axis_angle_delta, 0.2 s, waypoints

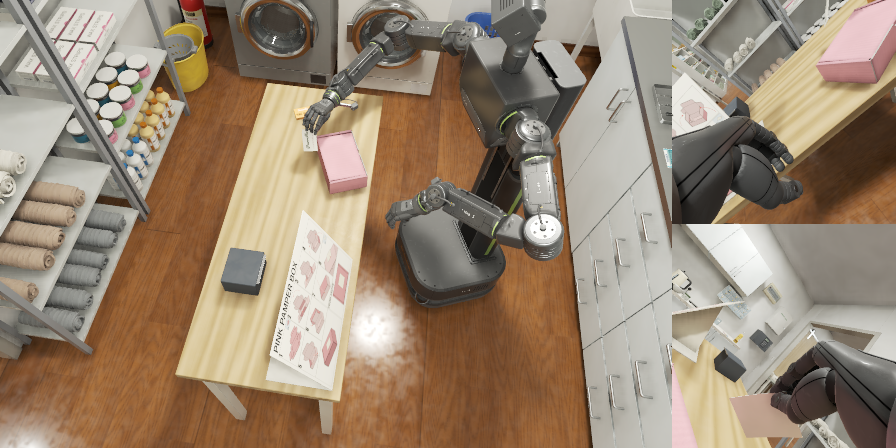R 601 -170 152, 54 51 -67, 46 49 75, 0, tips 13 35 103, 18 43 105, 3 42 104, -11 57 105, -25 64 93. L 420 228 134, 1 0 -100, -94 35 -1, 20, tips 12 -23 105, 17 -55 106, 3 -55 105, -11 -56 103, -23 -58 92. Base. Camera 813 968 1448, -13 -50 -86, -97 23 1

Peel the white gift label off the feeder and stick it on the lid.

right position: 0.0 0.1 0.0; rotation: -0.97 -0.23 -0.10 0.1; gripper: 0.0; thumb: 0.5 2.9 -1.8; index: -0.2 -1.9 -1.0; middle: 0.1 -1.0 -0.6; little: 0.0 0.0 0.0
left position: 0.0 0.1 0.0; rotation: -0.99 0.12 0.02 0.1; gripper: 2.0; thumb: 0.0 0.0 0.0; index: 0.0 0.0 0.0; middle: 0.0 -0.1 0.1; ring: 0.0 0.0 0.0; little: 0.0 0.0 0.0
base: -1.9 -3.9 0.1
